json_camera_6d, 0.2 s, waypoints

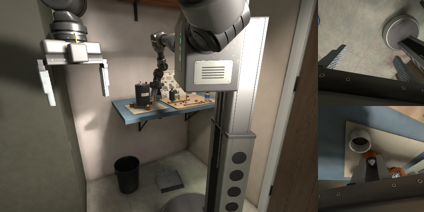R -50 -90 1315, -22 97 -11, 85 13 -51, 25. L -189 -25 360, 2 96 29, 74 -21 64, 110. Base. Camera 356, -3 -96 -28
{"right": {"position": [-0.050, -0.090, 1.315], "rotation": [0.483, 0.205, 0.851, 0.849, 0.131, -0.513], "gripper": 0.025}, "left": {"position": [-0.189, -0.025, 0.360], "rotation": [-0.677, -0.197, 0.710, 0.736, -0.212, 0.643], "gripper": 0.110}, "base": [0.000, 0.000, 0.000]}

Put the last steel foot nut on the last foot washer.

{"right": {"position": [-0.039, -0.095, 1.328], "rotation": [0.106, 0.177, 0.979, 0.994, 0.002, -0.108], "gripper": 0.025}, "left": {"position": [-0.189, -0.025, 0.360], "rotation": [-0.677, -0.196, 0.710, 0.736, -0.213, 0.643], "gripper": 0.110}, "base": [0.000, 0.000, 0.000]}
